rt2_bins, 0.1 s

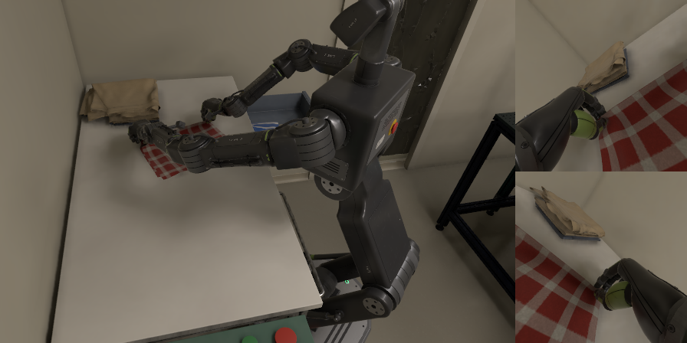R 651 -108 828, 34 -8 -94, 91 -23 35, 0, tips 17 43 123, 22 56 125, 4 54 124, -13 51 122, -27 53 110. L 737 146 829, 33 -11 -94, -88 33 -34, 0, tips 13 -44 122, 21 -57 125, 4 -58 125, -13 -52 122, -28 -55 109. Base. Camera -249 905 1759, 40 -63 -66, -81 -58 6

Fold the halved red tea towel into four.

0 128 128 128 128 128 128 246 128 122 130 128 132 129 128 131 128 128 130 128 128 130 128 128 128 129 128 128 128 255 128 132 130 128 126 129 128 127 128 128 126 128 128 126 128 128 128 128
